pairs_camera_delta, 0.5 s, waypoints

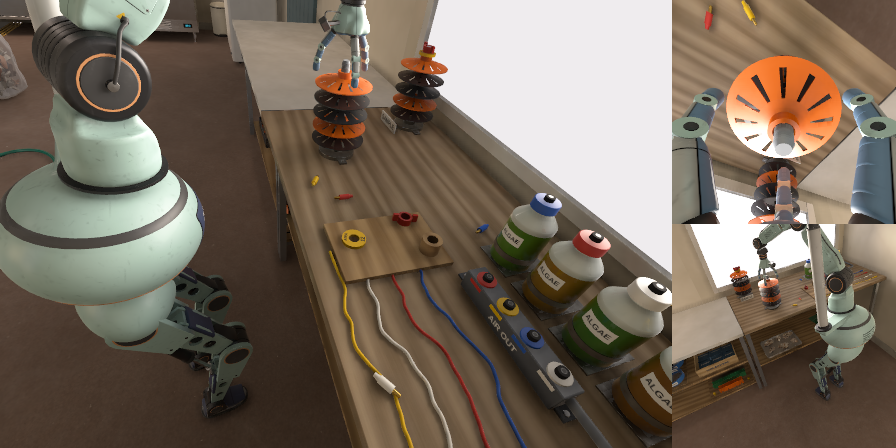R 25 -404 863, -10 73 67, -27 -67 69, 142, tips 0 -80 147, 68 39 147, -69 40 147. Base. Camera 1324, 10 -73 -67

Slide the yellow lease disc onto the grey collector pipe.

position x=+23 y=+26 z=-75 rotation rx=+0.0 ry=-0.1 rz=+0.2 grip=-39 thumb thumb_x=+0 thumb_y=+17 thumb_z=+0 index index_x=-20 index_y=-11 index_z=+0 middle middle_x=+19 middle_y=-11 middle_z=+0 | base forward=+0 left=+0 turn_left=+0.0
